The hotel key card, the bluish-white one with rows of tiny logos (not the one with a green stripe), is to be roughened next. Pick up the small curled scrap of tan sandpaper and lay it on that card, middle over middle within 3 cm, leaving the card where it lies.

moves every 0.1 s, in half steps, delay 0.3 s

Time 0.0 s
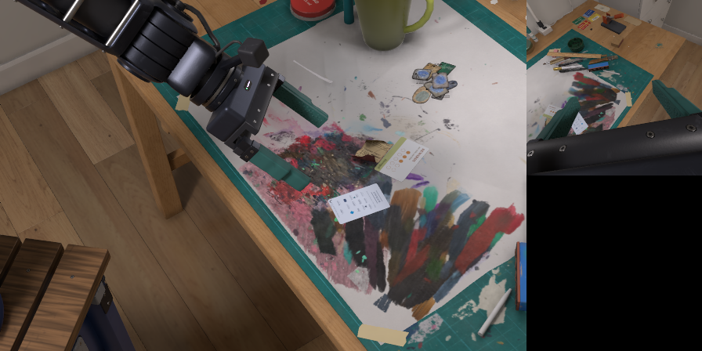C549 R490697427573564476479487403110e371564413

hold
R501506508
R503514522500500500497
R507530547502500498500
R512546569502502498491
R514562589504502496500
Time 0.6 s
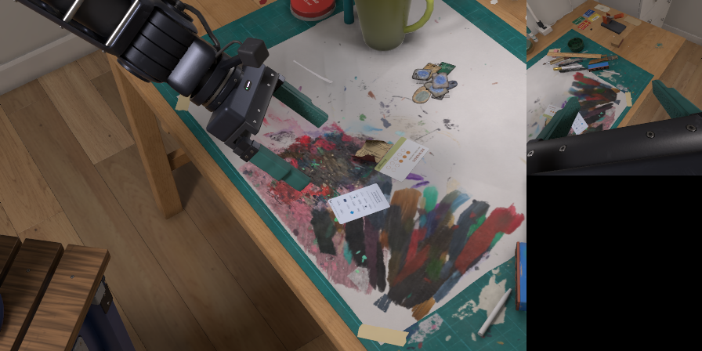C549 R490697427573564476479487403110e372564413

R518568599504504496485
R518572603504502494500
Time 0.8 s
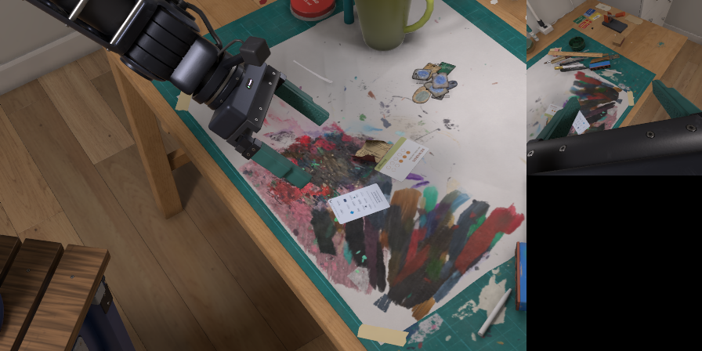C549 R491699430573564476479487403110e374565415

R520574603504504496495
R520576601504502494500
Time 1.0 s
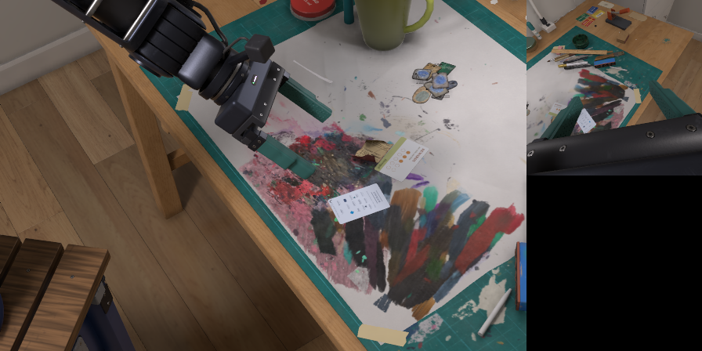C549 R492706440574563476478488403095e386568422

R520576601506504494494e598554572
R520578599
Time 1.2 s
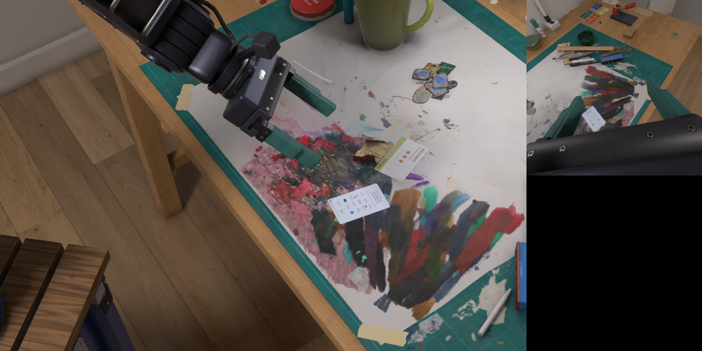C549 R493711447574563476477490403095e391569425

R522580598506504494494
R522582596
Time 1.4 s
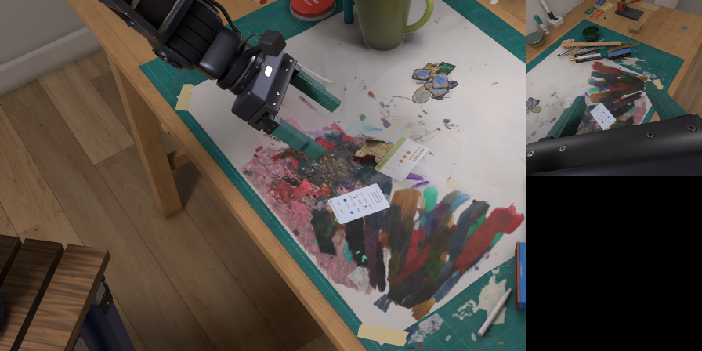C549 R495719458575562476476492403084e403576435

R524586594506504494494
R524588590504502494500
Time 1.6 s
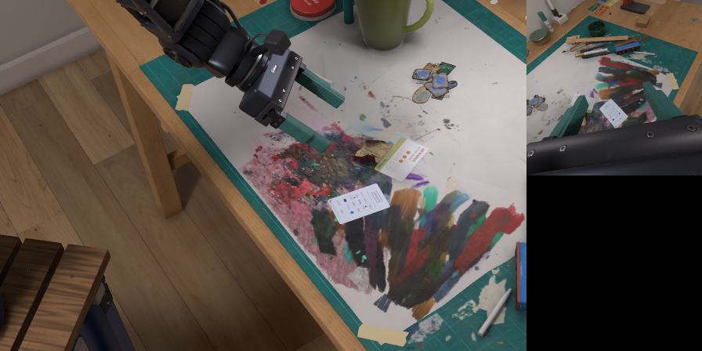C549 R497724465575561476475493403084e408578438

R527594584504502494500e577586575
R530594572504502496500e574588567
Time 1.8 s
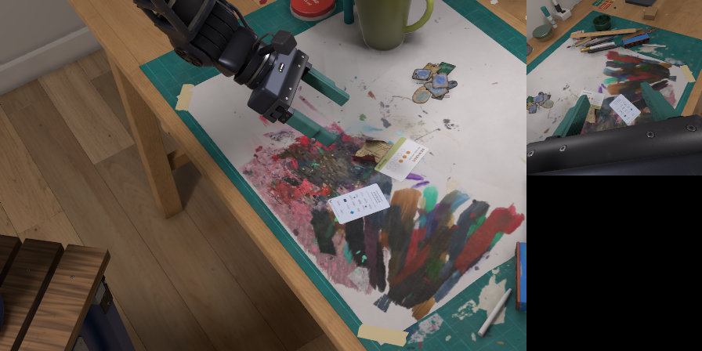C549 R498731473576560476473495404078e415584445

R532598560e570588559
R530584540e557576548
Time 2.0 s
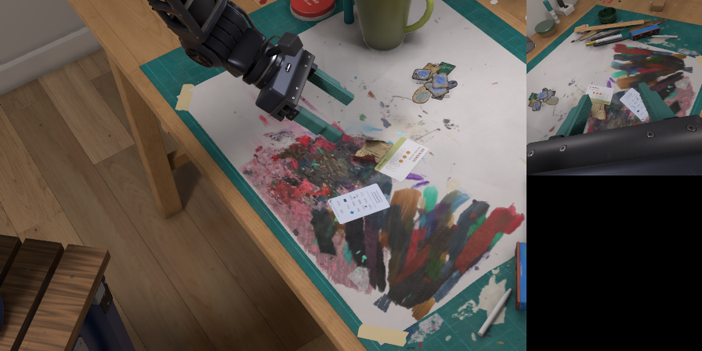C549 R501741483577559476472497404072e425595456

R523566521502500498500
R514540507
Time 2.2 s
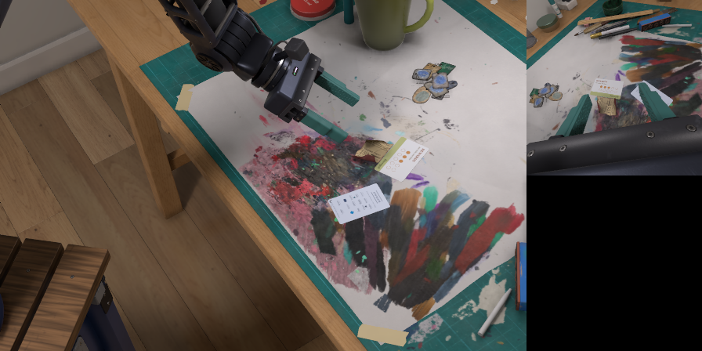C549 R503748488577559476472498404072e429599459

hold
hold
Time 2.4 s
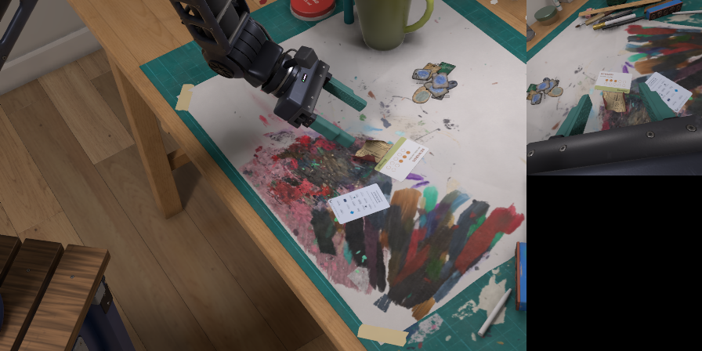C549 R506758493577559476471499404072e436609465

hold
hold
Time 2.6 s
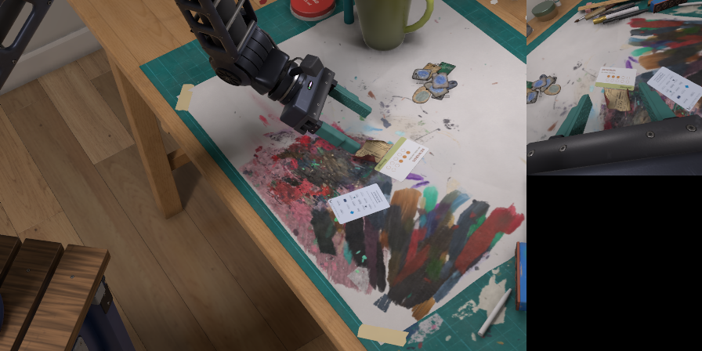C549 R507761494578558476471500404072e437611466

R500500500500500500497
R506506498
R512514497500500500496
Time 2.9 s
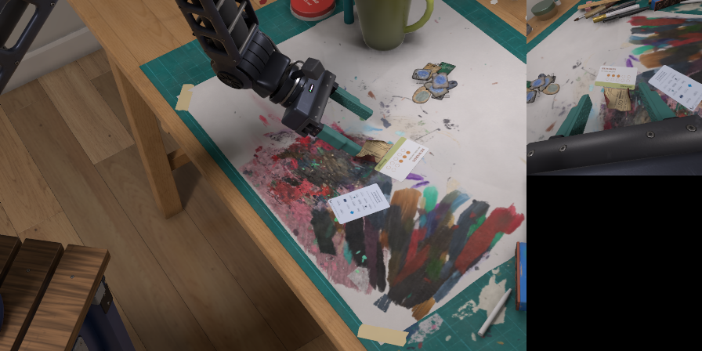C549 R508761494578558477471500404072e437611466

R518530495
R520540495
R516542497
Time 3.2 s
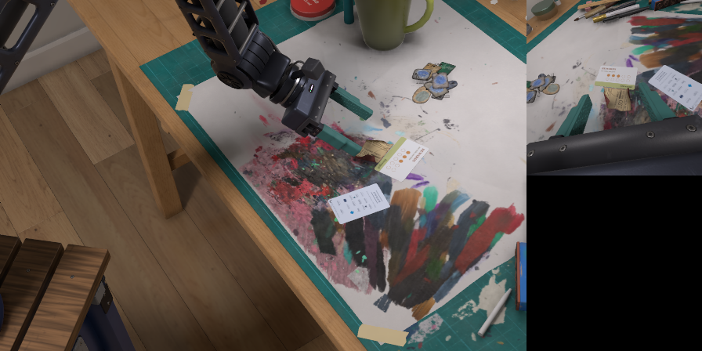C549 R508761494578558477471500404072e437611466

R510532497
R504518498
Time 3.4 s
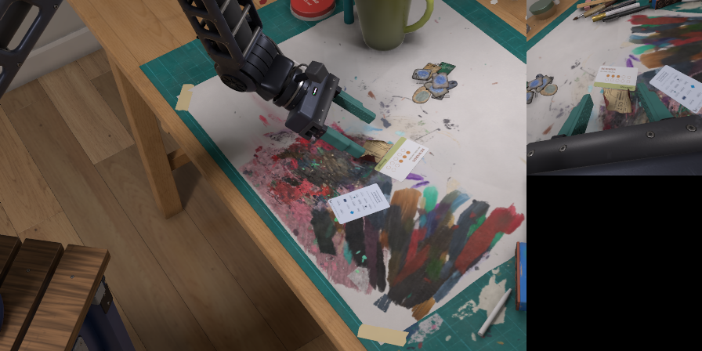C549 R509763493578558477471500404068e439613467

R502506500
R500502500500500500497
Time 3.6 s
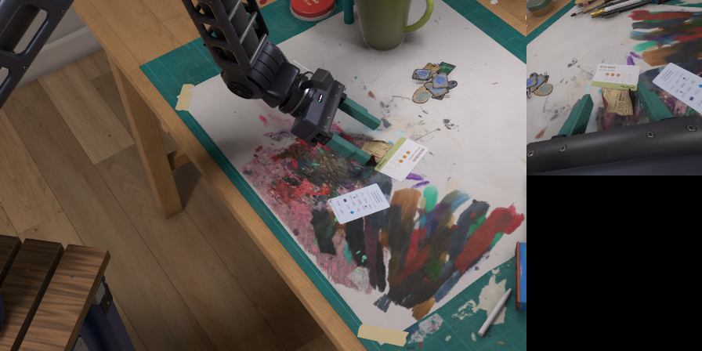C549 R511767493578558477471500404068e441616468

R500500500500500500470
hold
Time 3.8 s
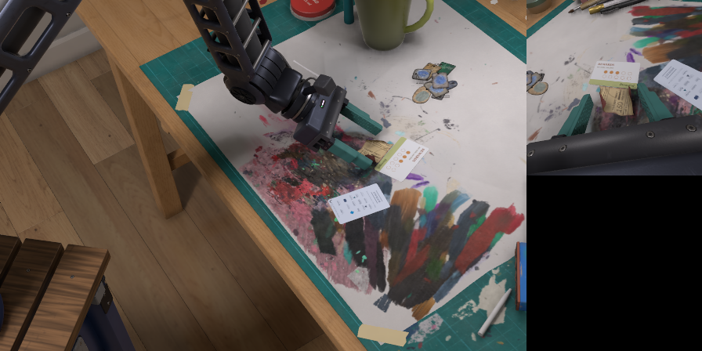C549 R512770493578558477471500404068e442618469

hold
hold
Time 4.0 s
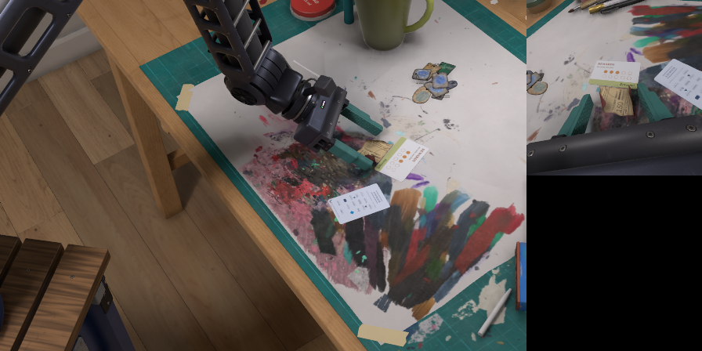C549 R512770493578558477471500404068e442618469

R500498500
R500492500
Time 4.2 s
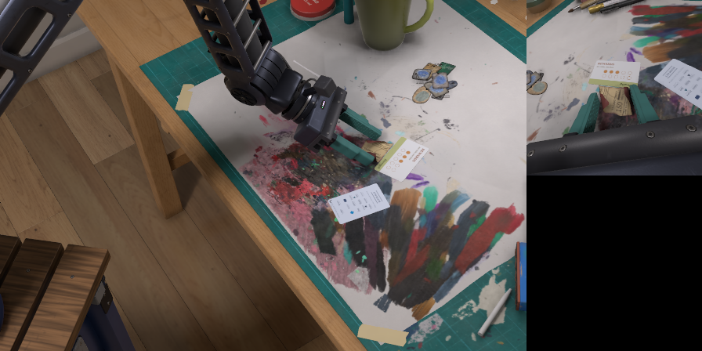C549 R512770493578558477471500404038e442618469

R498482498
R496468494e489474481
R497460488
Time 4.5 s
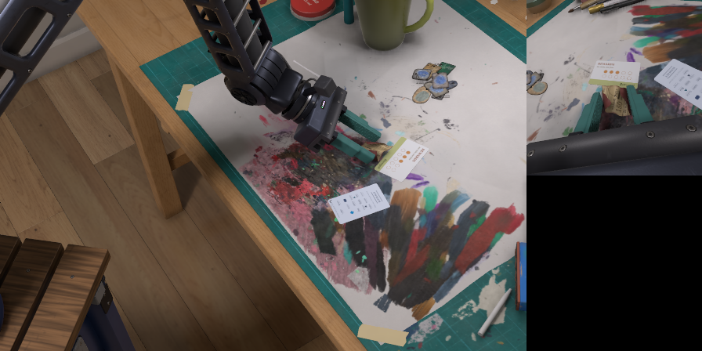C549 R512770493578558477471500404038e442618469

R497462484
R495474486
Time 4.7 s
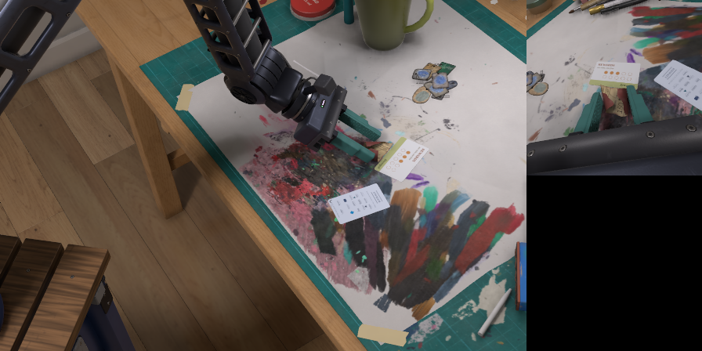C549 R511768493578558477471500404038e441616468

R497484492
hold
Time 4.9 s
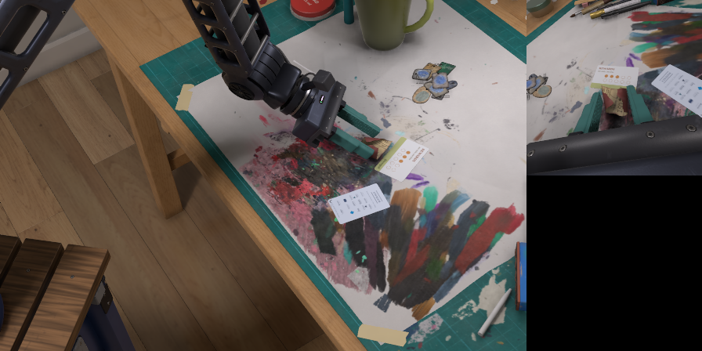C549 R511765492578558477471500404038e441615466

hold
hold
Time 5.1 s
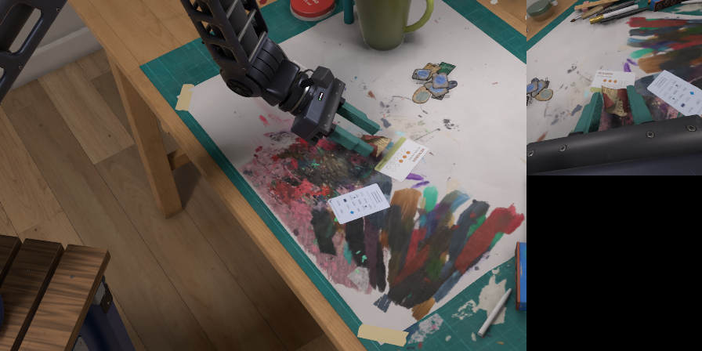C549 R511762490578558477471500404038e439612464

hold
hold
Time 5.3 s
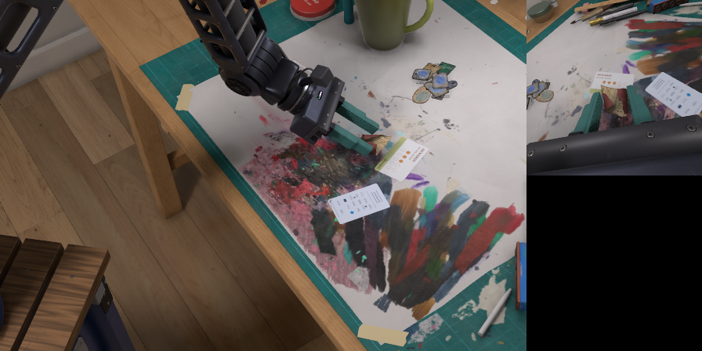C549 R511762490578558477471500404038e439611464

hold
R497496490
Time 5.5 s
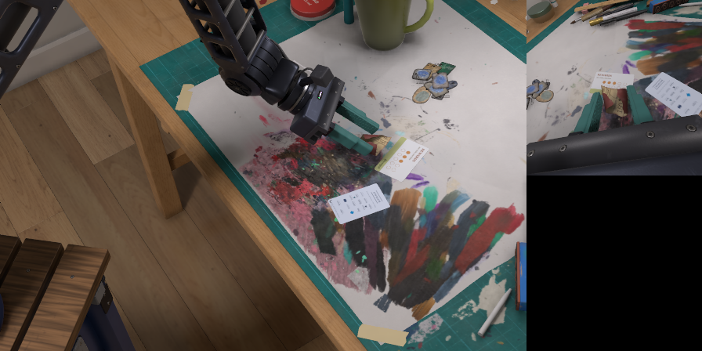C549 R511762490578558477471500404038e439611464

R493492478
R489486455
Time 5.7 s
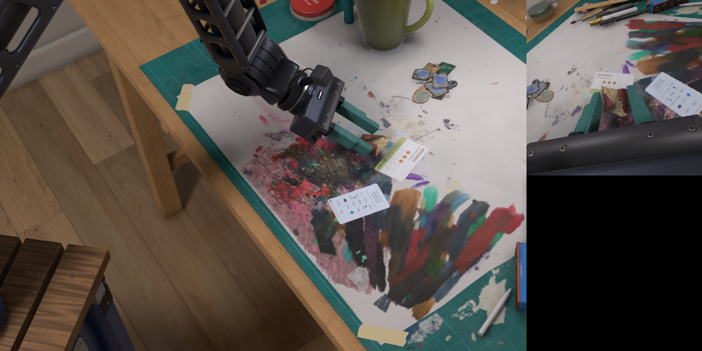C549 R511762490578558477471500404038e439611464

R484486437500500502500
R478494410e501474456
